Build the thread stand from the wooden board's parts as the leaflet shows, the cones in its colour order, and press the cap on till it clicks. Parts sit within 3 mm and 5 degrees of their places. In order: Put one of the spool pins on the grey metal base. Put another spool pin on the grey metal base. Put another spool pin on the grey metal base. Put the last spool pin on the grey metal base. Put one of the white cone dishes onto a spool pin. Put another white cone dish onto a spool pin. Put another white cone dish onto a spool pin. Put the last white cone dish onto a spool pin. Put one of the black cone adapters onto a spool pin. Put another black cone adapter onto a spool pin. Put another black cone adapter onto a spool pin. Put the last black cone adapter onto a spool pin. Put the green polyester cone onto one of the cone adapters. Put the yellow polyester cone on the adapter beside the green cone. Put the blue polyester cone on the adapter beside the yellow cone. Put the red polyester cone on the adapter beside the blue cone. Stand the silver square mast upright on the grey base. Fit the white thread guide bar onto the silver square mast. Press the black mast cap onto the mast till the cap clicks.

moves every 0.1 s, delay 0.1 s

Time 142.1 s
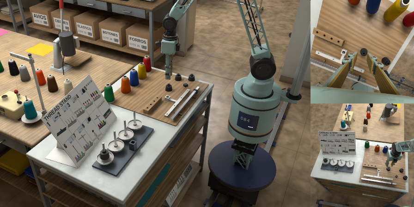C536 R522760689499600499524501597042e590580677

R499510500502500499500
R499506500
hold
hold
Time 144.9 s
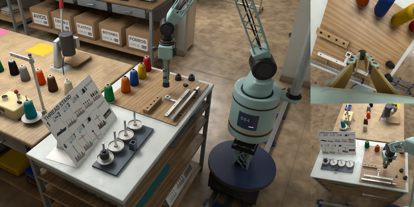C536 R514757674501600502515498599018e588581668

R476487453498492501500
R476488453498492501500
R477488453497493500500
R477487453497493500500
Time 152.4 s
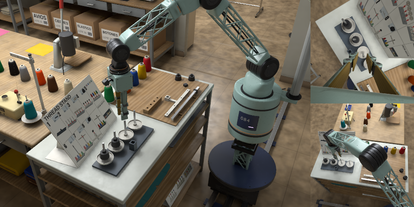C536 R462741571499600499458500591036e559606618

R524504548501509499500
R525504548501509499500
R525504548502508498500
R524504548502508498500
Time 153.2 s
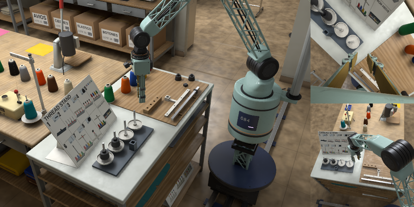C536 R484745613499600499483501599042e575589641

R524504549502509498500
R524504548502508498500
R524505548502508499500
R524504547502508499500
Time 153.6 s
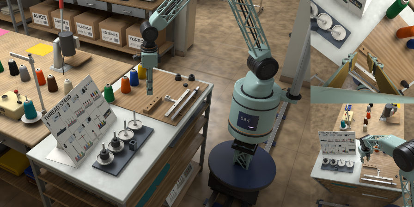C536 R495747634499600498497502600042e582584651

R524504547502508499500
R523505548502508499500
R524505548502509499500
R524504548502509499500
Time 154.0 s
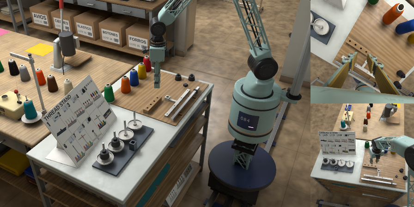C536 R505749655499600498510502600042e589580661

R524504548502508498500
R524505548502508498500
R524505548503508499500
R524504548503508499500
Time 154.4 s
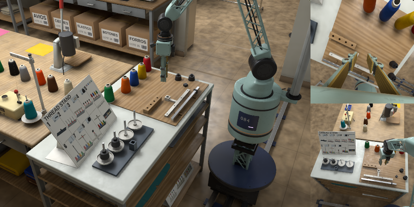C536 R516751677499600498522502598042e595578671

R523504548502509499500
R523504548502509499500
R524504548503508499500
R524505548503508498500
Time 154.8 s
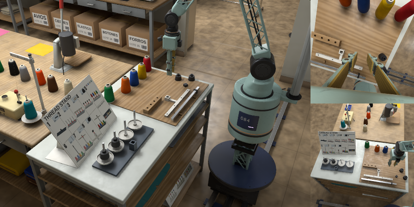C536 R527753698499600498535503594042e600576680

R523505549503508498500
R523506548503508499500
R520513540503507499500
R515520530503505498500
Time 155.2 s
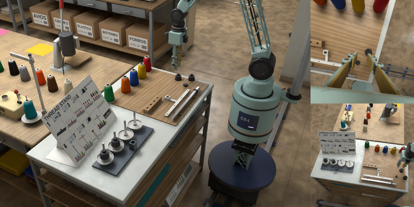C536 R537756717499600498546503589042e602577690

R506521517503503498500
R502517505
R500511500
R499505500
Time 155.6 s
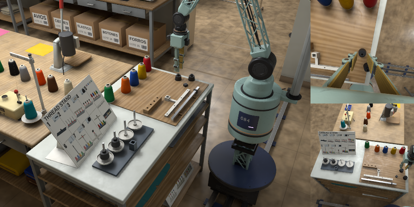C536 R539764721500600499548501588042e597580694

hold
hold
hold
R500510500
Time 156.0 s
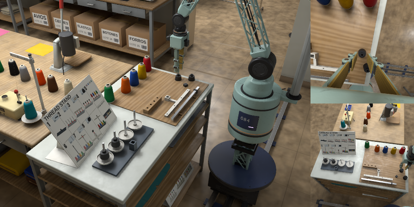C536 R539764722500600500548500588042e596580694

R501520500
R500521500
R500514500
R500509500
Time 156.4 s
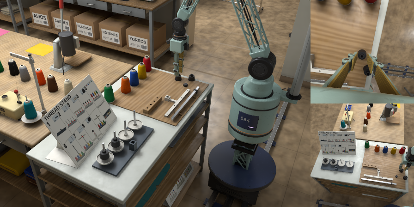C536 R539772722501600500548500588042e589583697

R501505500
hold
R500500500
hold
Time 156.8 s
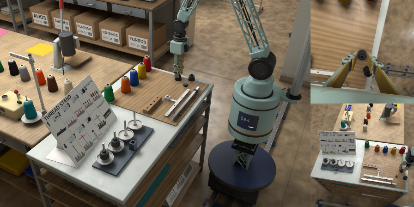C536 R539773722500600500548500588042e589584698

hold
R500500500500500500460
R500500500500500500460
R500500500500500500460
R500500500500500500466
hold
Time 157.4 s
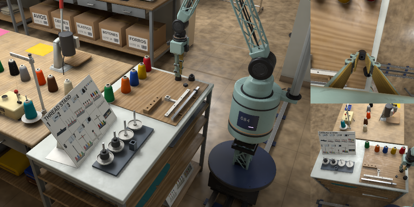C536 R539773722500600500548500588019e589584697

hold
R500498500
R500489500
R499477498
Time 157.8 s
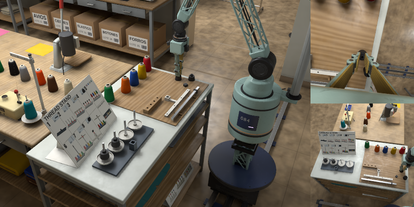C536 R539772722500600500548500588018e590583697

R496464490500498500500
R490459481500497500500
R483468467500495499500
R478481457499493499500
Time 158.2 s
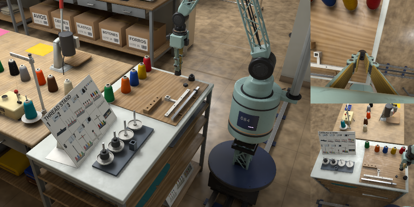C536 R536756716499600501545499589018e601576686

R475489451498493499500
R475491450497493500500
R474493450497492501500
R475493451497492501500
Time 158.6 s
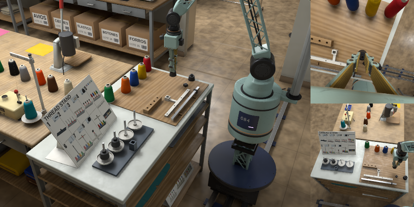C536 R525751695501600503535497594018e599576675

R476493450497492501500
R475493450497493501500
R474492450497493501500
R475492450497492500500
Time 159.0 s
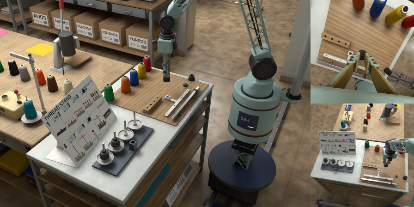C536 R515747673501600503524497597018e595577666

R475493450497492500500
R474493450497493501500
R474493450497493501500
R475493450498492501500
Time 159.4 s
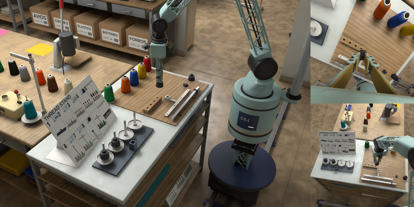C536 R503744651501600502513498599018e589580657

R475493450498492501500
R475492450498493501500
R474493450497493500500
R474494450497492500500
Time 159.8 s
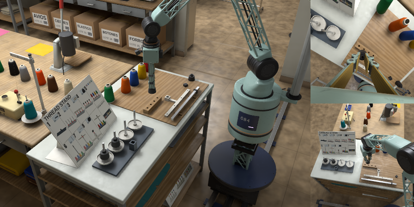C536 R493740629501600502501498600018e582584647

R474493451498492501500
R475493450498493501500
R475493450498493501500
R474493450498492501500
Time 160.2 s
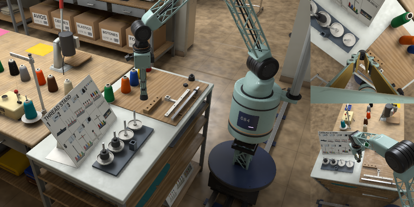C536 R481736608501600502490498599018e575590636

R474493450498492501500
R474494450498493501500
R475494450498493501500
R476495451499493501500
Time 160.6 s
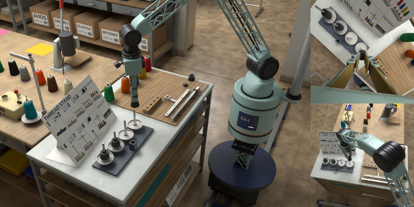C536 R470733586502600502479499598018e566599625

R478503456499493501500
R481512464498494501500
R489517480
R496517494
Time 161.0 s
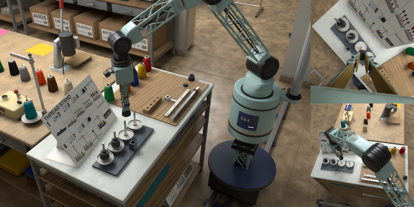C536 R462735568502600502469499595018e558608616

R500511500498500502500
R500506500
hold
R500501500
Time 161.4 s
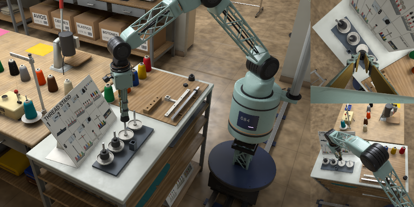C536 R461739568500600500469500595018e559608616

hold
hold
R499500500
R498501500
R499502500
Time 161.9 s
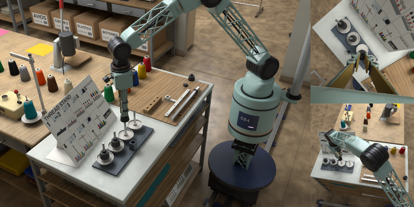C536 R461739568500600500469500595018e558608616

R500504500
R500505500
R500506500
R500504500
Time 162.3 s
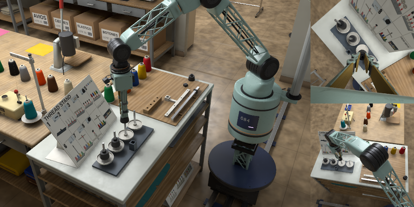C536 R461741568500600500469500595018e558609616

hold
hold
R500509500
R500519500
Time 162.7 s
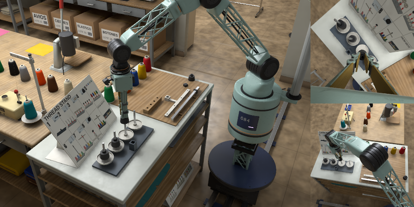C536 R461743568500600500469500595018e557609615

R500527500
R501528500
R500528500
R500525500
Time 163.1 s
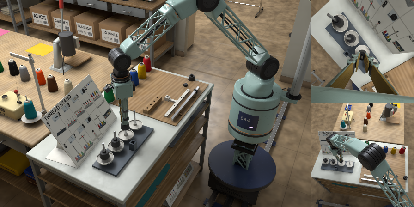C536 R461755568501600500469500595018e553614613

R500518500
R500512500
R500507500
R500504500
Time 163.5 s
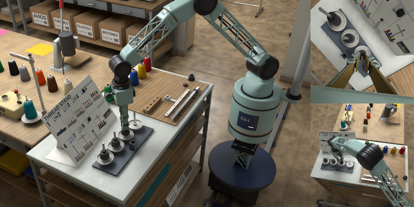C536 R461761568500600500469500595018e551616612

hold
hold
hold
R500500500500500500517
hold
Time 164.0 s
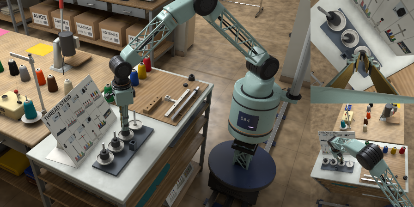C536 R461762568500600500469500595019e551616612

hold
hold
hold
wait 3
R500490500
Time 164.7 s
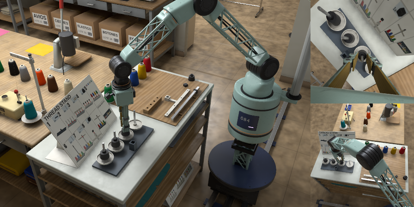C536 R461762568500600500469500595036e551616612

R500477500
R502462502
R503455505500501500500
R512459517500503499500
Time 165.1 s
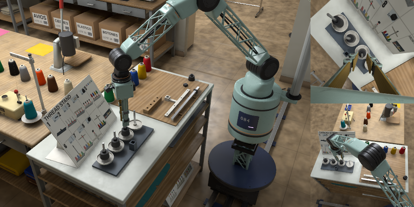C536 R462747569500600500470500595036e557609616

R520472530501504499500
R526488540501506499500
R529499544500507498500
R529505545501507497500
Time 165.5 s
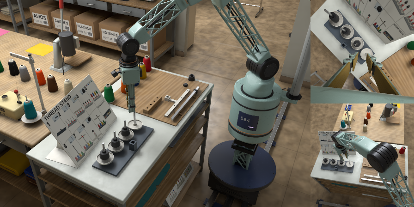C536 R472740585500600499478500598036e567598626

R530505545501507497506
R530505545501506498500
R529504546502506498500
R529504545502507498500
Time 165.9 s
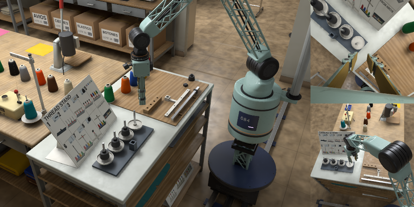C536 R485742605501600499488501599042e576590637

R529505544502507498500
R530505545502507498500
R529505544502507497500
R529504545501506497500
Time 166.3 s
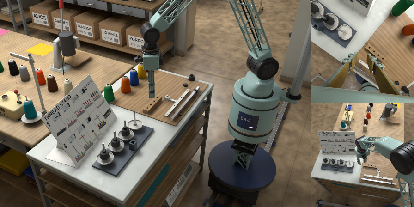C536 R499744624502600499499501600042e584583647

R529505545501506498500
R530505545502507498500
R530505544502507498500
R529505545502507498500
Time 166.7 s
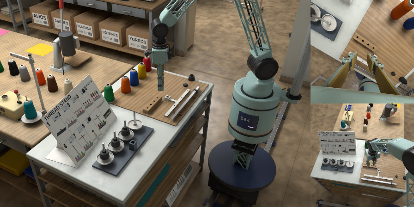C536 R512747644503600498510502600042e592579656

R529504545502507498500
R529505545502507498500
R529505545502506498500
R529505545502506498500
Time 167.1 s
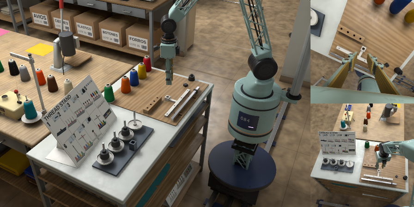C536 R525749664504600497520502598042e599576666

R529505544502507498500
R530505544503507497500
R530504545503507497500
R528505545502506498500
